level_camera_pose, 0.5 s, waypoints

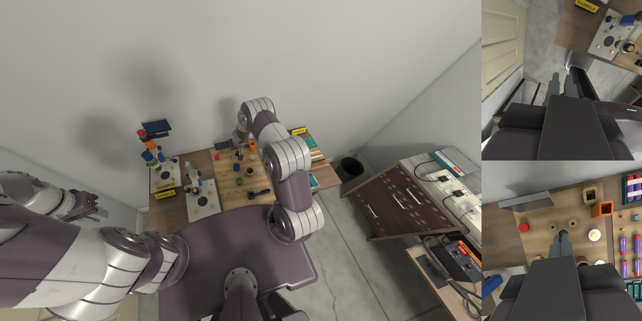R -21 779 561, -10 93 37, 96 -1 27, 4. L -436 514 108, 0 100 0, 91 0 41, 13. Base. Camera 930, 0 86 52, 100 0 0
R495695390490593537596499527004 L391628277500600500591500541013 B500500500

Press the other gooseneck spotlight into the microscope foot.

R463696352490593536596500527000 L391629277500600501591500541013
